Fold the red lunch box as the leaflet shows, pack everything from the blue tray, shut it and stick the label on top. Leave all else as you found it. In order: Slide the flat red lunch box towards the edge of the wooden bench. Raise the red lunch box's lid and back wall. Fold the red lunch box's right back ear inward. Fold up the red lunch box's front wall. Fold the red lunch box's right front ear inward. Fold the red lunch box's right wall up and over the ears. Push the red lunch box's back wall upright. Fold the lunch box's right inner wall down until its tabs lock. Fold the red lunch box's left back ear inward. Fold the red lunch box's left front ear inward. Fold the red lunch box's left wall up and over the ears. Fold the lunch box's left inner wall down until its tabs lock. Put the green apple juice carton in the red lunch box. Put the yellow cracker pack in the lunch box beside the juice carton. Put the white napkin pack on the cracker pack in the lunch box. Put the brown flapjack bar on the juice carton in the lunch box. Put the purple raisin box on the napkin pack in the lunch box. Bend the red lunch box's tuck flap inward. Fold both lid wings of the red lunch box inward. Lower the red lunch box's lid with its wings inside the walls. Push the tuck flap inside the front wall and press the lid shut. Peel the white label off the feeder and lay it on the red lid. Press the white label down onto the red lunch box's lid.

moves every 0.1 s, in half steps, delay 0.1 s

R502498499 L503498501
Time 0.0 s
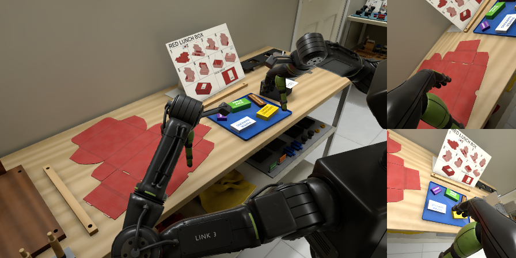C535 R562615451501600500470501595096t515488623i521606624m504606625r487607622l472604602e635597453 L490630410500600500530500405096t515512623i521394624m504394625r487393622l472396602e471624329

R502494499 L503494501
R502486499e499486498 L503484501e501490502
R504474499e500474500 L502472499e499482503
R504462499e498464501 L503460501e501466502
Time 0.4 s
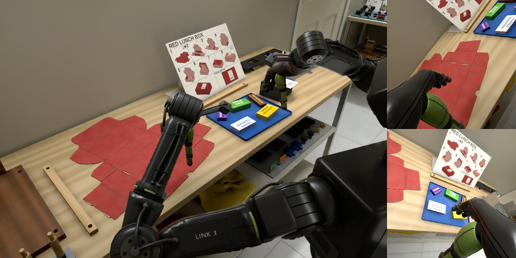C535 R562612451501600500470501595096t515488623i521606624m504606625r487607622l472604602e635596453 L490628410500600500530500405096t515512623i521394624m504394625r487393622l472396602e471622329

R503452501e497456499 L503452501e501452497
R502444499e495448496 L503442501e502434492
R502448499e496452498 L503448501e501444494
R503452498e497456499 L503452501e500456500
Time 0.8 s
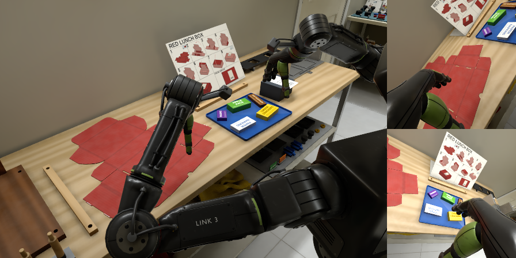C535 R562602451501600500470501595096t515488623i521606624m504606625r487607622l472604602e635586453 L490617410500600500530500405096t515512623i521394624m504394625r487393622l472396602e471611328

R502456499e497458499 L503454501e499464503
R502458499e499458498 L503454501e499462503
R503460501e500460500 L503460501e499466503
R504460499e500460500 L502458499e499468503
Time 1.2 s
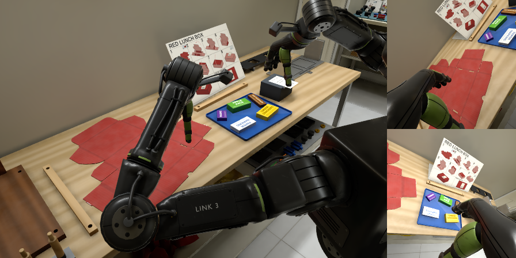C535 R562593451501600500470501595096t515488623i521606624m504606625r487607622l472604602e635577452 L490608410500600500530500405096t515512623i521394624m504394625r487393622l472396602e471601328

R503460498e498460501 L504458499e499466503
R502456499e497458499 L504456499e499464503
R502456499e497458499 L503456501e499462503
R503456498e497458499 L503454501e499462503
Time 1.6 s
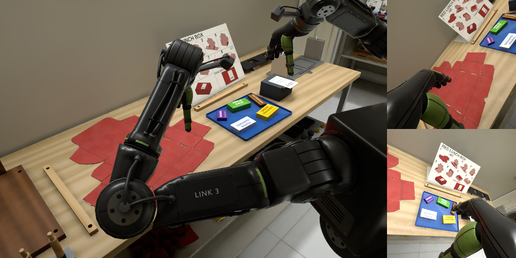C535 R562584452501600500470501595096t515488623i521606624m504606625r487607622l472604602e635568453 L490599410500600500530500405096t515512623i521394624m504394625r487393622l472396602e471592328

R503456498e499458498 L502452499e500460500
R503460498e499462498 L503460498e500466500
R504468499e498468501 L504468499e499482506
R504480499e499476503 L504480499e498502516
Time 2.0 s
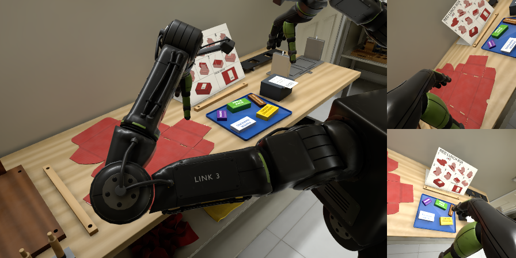C535 R562574451501600500470501595096t515488623i521606624m504606625r487607622l472604602e635558453 L490590410500600500530500405096t515512623i521394624m504394625r487393622l472396602e471583328

hold
hold
hold
R502494496
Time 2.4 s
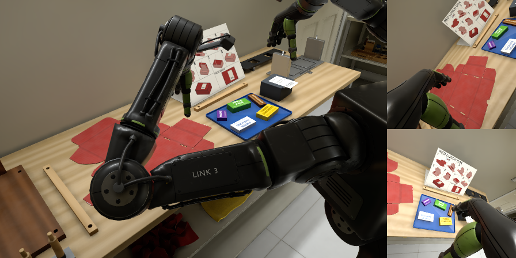C535 R562574452501600500470501595096t515488623i521606624m504606625r487607622l472604602e635556453 L490590410500600500530500405096t515512623i521394624m504394625r487393622l472396602e471584329

hold
B500502502
B502508512
B505518527
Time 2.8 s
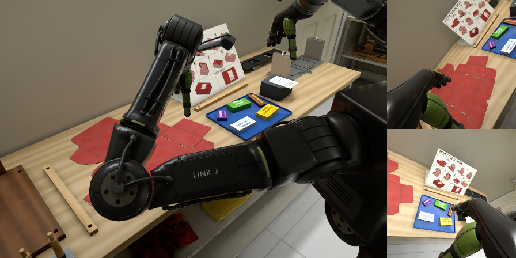C535 R561574451501600500470501595096t515488623i521606624m504606625r487607622l472604602e635556453 L490589409500600500531500405096t515512623i521394624m504394625r487393622l472396602e471583329

B508529543
B510538555
B511544564
B511547569
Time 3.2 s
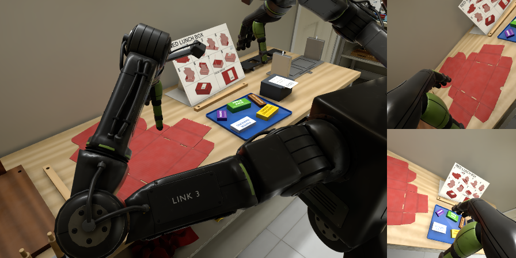C535 R534574444501600500457501590096t515488623i521606624m504606625r487607622l472604602e611556455 L469589393500600500543500410096t515512623i521394624m504394625r487393622l472396602e463584313

B510547569
B510545566
B509540559
B508532548
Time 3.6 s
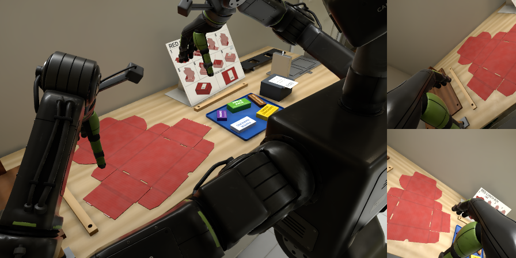C535 R496574424501600500439501579096t515488623i521606624m504606625r487607622l472604602e569556452 L443589361500600500561500421096t515512623i521394624m504394625r487393622l472396602e454584282

B506523534
B503512518
hold
hold
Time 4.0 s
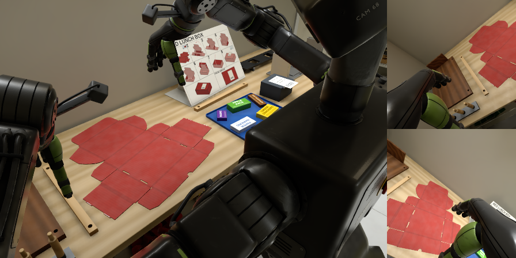C535 R482574414501600500432501574096t515488623i521606624m504606625r487607622l472604602e548556447 L434590346500600500568500426096t515512623i521394624m504394625r487393622l472396602e452582265

hold
hold
hold
hold
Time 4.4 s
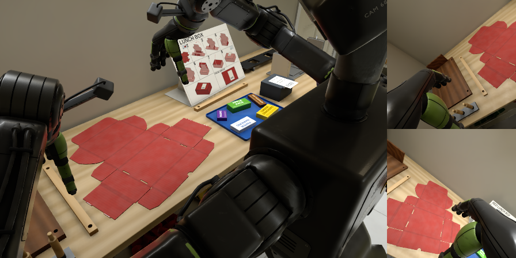C535 R482574415501600500433501574096t515488623i521606624m504606625r487607622l472604602e548556447 L435589347500600500567500426096t515512623i521394624m504394625r487393622l472396602e452584266

hold
hold
hold
hold
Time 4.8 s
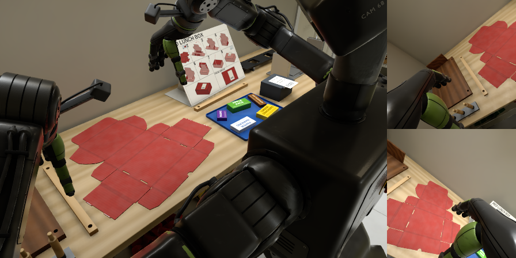C535 R483574415501600500433501574096t515488623i521606624m504606625r487607622l472604602e548556447 L435589347500600500567500426096t515512623i521394624m504394625r487393622l472396602e452583265

E492502
E468507
E435514
E404521
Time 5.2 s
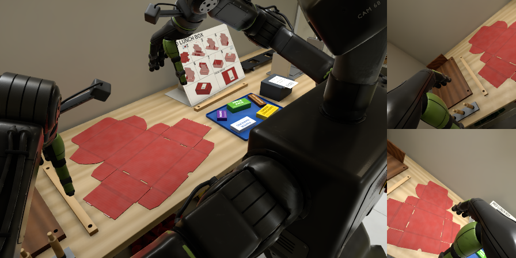C535 R482574415501600500433501574096t515488623i521606624m504606625r487607622l472604602e548556447 L435589347500600500567500426096t515512623i521394624m504394625r487393622l472396602e452583265

E387525
E389525
E410521
E443513
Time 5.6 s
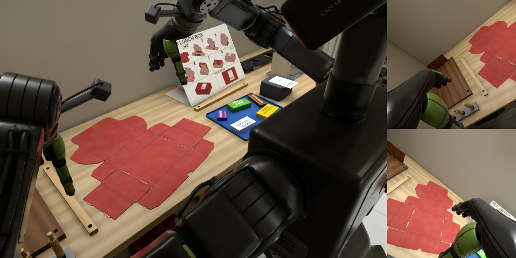C535 R483574415501600500433501574096t515488623i521606624m504606625r487607622l472604602e548556447 L435589347500600500567500426096t515512623i521394624m504394625r487393622l472396602e452583265

hold
hold
hold
hold
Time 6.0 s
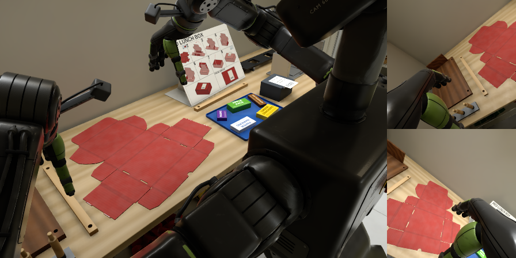C535 R482574415501600500433501574096t515488623i521606624m504606625r487607622l472604602e548556447 L435589347500600500567500426096t515512623i521394624m504394625r487393622l472396602e452583265

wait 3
L499500504503500500500
L488508516506500500500
L475520531510500498500e491534516
L461532546514500499500e486552530
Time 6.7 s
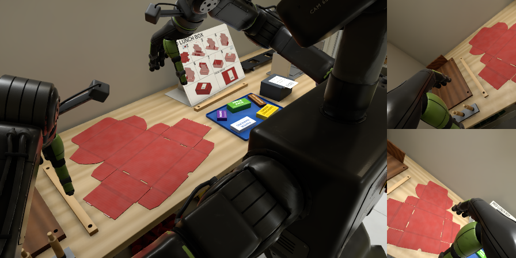C535 R483574415501600500433501574096t515488623i521606624m504606625r487607622l472604602e548556447 L433590348501600502567501426096t515512623i521394624m504394625r487393622l472396602e451585266

L453544563518500501500e485568540
L450556579519502503500e485576552
L455566597519504506500e486582566
L464574613519506509500
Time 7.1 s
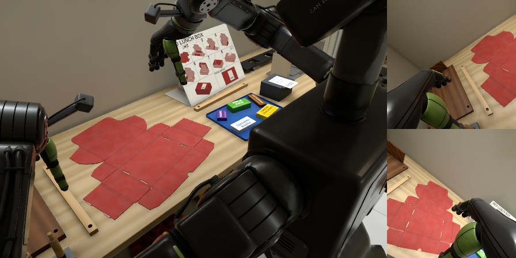C535 R482574415501600500433501574096t515488623i521606624m504606625r487607622l472604602e548556447 L422602364501599516567511426096t515512623i521394624m504394625r487393622l472396602e447602279

L479576624516508512500
L496574629513512515500
L513564628511516518500
L527554625508518521500e508548583
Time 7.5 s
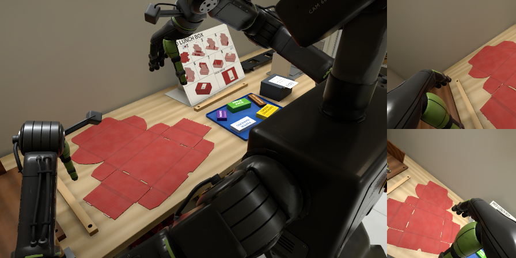C535 R482574415501600500433501574096t515488623i521606624m504606625r487607622l472604602e548556447 L417619392494596526559524423096t515512623i521394624m504394625r487393622l472396602e447618298

L535542610508516521500e510536572
L538530592508514518500e511528559
L534518566505512515500e509520543
L523508537505508510500
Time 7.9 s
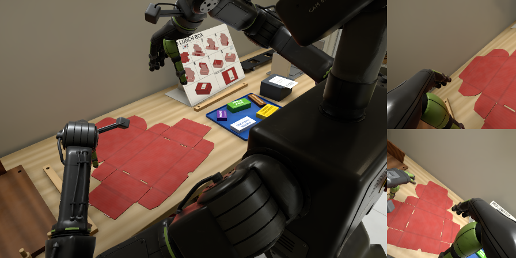C535 R483574415501600500433501574096t515488623i521606624m504606625r487607622l472604602e548556447 L422627412486594531547534419096t515512623i521394624m504394625r487393622l472396602e448623309

L511502515
hold
hold
hold
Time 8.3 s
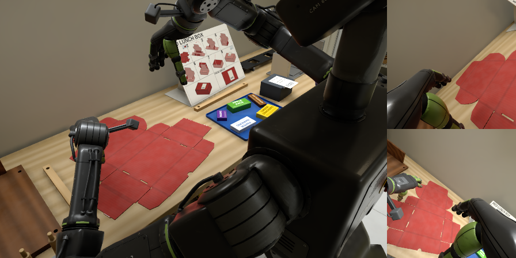C535 R482574415501600500433501574096t515488623i521606624m504606625r487607622l472604602e548556446 L425628418483593534543538418096t515512623i521394624m504394625r487393622l472396602e449624312

hold
hold
L506496500
hold
L504496498
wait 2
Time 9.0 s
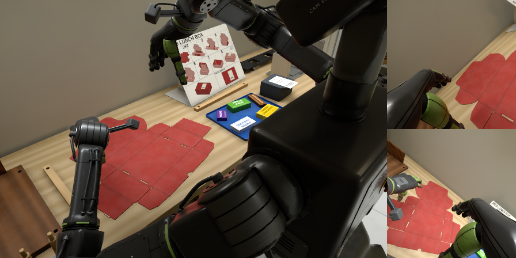C535 R482574415501600500433501574096t515488623i521606624m504606625r487607622l472604602e548556446 L425628417483593534543538418096t515512623i521394624m504394625r487393622l472396602e449624312

hold
R497522536504498504500e531498523 L494502503
R492546571506496508500e556508543 L486508506
R493556588508494510500e556528546 L483510509499500501500
R491556587508494510500 L483510509
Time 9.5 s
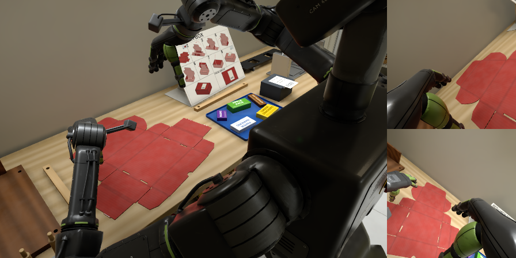C535 R481580424498600503431496572096t515488623i521606624m504606625r487607622l472604602e554556451 L423630418483593533543537418096t515512623i521394624m504394625r487393622l472396602e449624312

R490556585508496510500 L482510508
R490556583508496510500 L483510506
R490556583508494510500 L483510506
R491554584509494511500 L483512506
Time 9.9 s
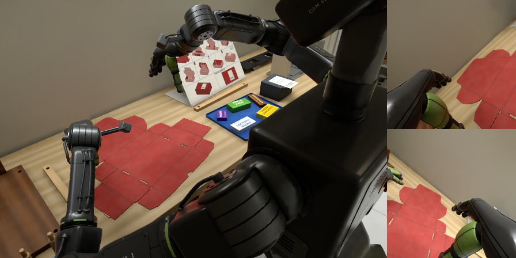C535 R477595445490599509428487568096t515488623i521606624m504606625r487607622l472604602e566569460 L418633420483593533543537418096t515512623i521394624m504394625r487393622l472396602e449624314

R493554585509496511500e542540519 L485514508
R491556584508496510500 L488514508
R488556584508496510500 L489516506
R488556584509494511500 L489518506
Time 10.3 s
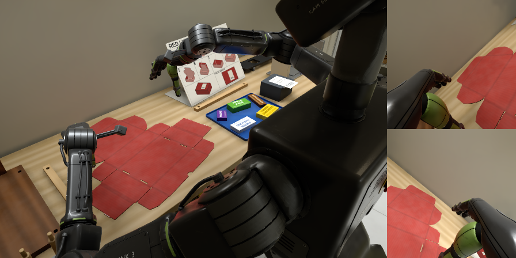C535 R474608464483598515427478565096t515488623i521606624m504606625r487607622l472604602e574578464 L414636422483593533543537418096t515512623i521394624m504394625r487393622l472396602e449625315

R490554585508494512500 L489518506
R491554584506496511500 L490518505
R490554583508496510500e516532501 L493520505
R488556584509496511500e507530498 L493520505
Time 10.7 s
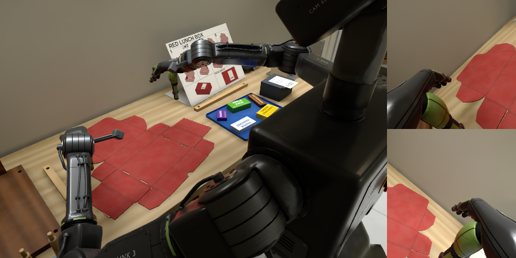C535 R471620483476595519426469560096t515488623i521606624m504606625r487607622l472604602e579587465 L412641423483593533543537418096t515512623i521394624m504394625r487393622l472396602e450626317

R488556584509496511500e501534496 L493520505
R488558581508496510500e490534493 L495520506
R484564574508496510500e477534490 L496522504
R479570565506496508500 L495520506
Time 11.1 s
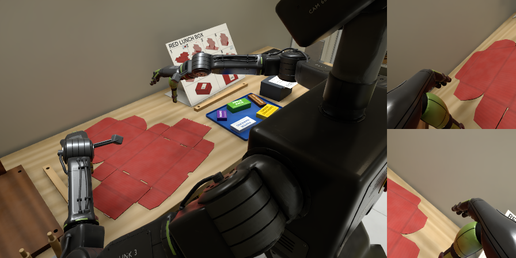C535 R468634501469592523426461555096t515488623i521606624m504606625r487607622l472604602e577594463 L410646425483593533543537418096t515512623i521394624m504394625r487393622l472396602e451627318

R471580544503498506500 L493522505
R470584527 L494520503
R481552509 L499510501
R494516500 L501502499
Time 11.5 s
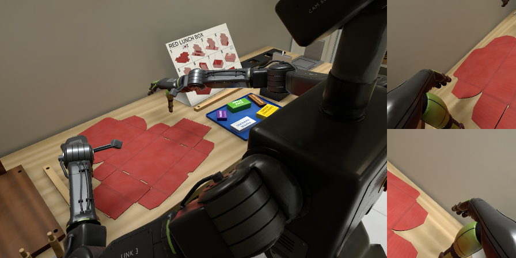C535 R463650508467591524426460554096t515488623i521606624m504606625r487607622l472604602e568601459 L408651426483593533543537418096t515512623i521394624m504394625r487393622l472396602e452628319

hold
hold
hold
hold
